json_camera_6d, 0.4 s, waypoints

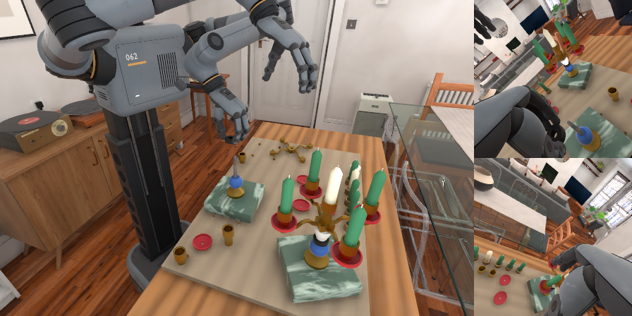R 117 -182 597, 1 85 53, 75 34 -57, 96, tips 17 -13 122, 29 106 123, 6 107 125, -18 107 121. L -18 -59 726, 1 85 53, -85 -27 45, 26, tips 15 -23 124, 25 -65 125, 6 -66 125, -14 -42 57. Base. Camera 567, -1 -85 -53
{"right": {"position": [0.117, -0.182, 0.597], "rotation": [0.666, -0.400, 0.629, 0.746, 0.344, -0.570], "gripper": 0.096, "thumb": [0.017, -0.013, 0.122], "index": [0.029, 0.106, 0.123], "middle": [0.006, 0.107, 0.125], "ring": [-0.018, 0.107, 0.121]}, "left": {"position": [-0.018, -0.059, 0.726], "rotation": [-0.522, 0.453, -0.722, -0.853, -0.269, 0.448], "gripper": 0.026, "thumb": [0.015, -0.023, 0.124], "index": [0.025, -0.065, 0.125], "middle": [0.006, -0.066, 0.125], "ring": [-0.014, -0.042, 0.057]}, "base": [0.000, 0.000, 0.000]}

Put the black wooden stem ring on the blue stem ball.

{"right": {"position": [0.117, -0.182, 0.596], "rotation": [0.666, -0.401, 0.629, 0.746, 0.345, -0.570], "gripper": 0.096, "thumb": [0.017, -0.013, 0.122], "index": [0.029, 0.106, 0.124], "middle": [0.006, 0.107, 0.125], "ring": [-0.018, 0.107, 0.121]}, "left": {"position": [-0.010, -0.033, 0.704], "rotation": [-0.665, 0.391, -0.636, -0.747, -0.347, 0.568], "gripper": 0.011, "thumb": [0.018, -0.041, 0.120], "index": [0.024, -0.057, 0.123], "middle": [0.006, -0.057, 0.122], "ring": [-0.013, -0.042, 0.057]}, "base": [0.000, 0.000, 0.000]}
